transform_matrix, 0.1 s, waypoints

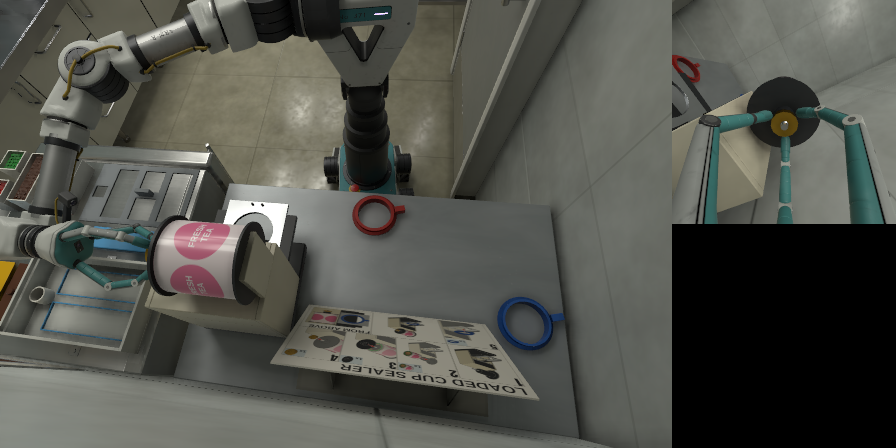R 602 -368 344, 11 99 0, 82 -9 56, 43, tips 0 -27 198, 27 12 199, -22 16 198. Base. Camera 801 -5 887, -41 -9 -91, -2 100 -9
matrix: -0.559 0.822 0.113 0.602 0.062 -0.094 0.994 -0.368 0.827 0.562 0.002 0.344; gripper: 0.043; thumb: 0.000 -0.027 0.198; index: 0.027 0.012 0.199; middle: -0.022 0.016 0.198
base: 0.000 0.000 0.000

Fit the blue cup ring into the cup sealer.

matrix: -0.559 0.822 0.112 0.600 0.062 -0.094 0.994 -0.376 0.827 0.562 0.002 0.345; gripper: 0.050; thumb: 0.000 -0.033 0.199; index: 0.029 0.016 0.199; middle: -0.028 0.017 0.199
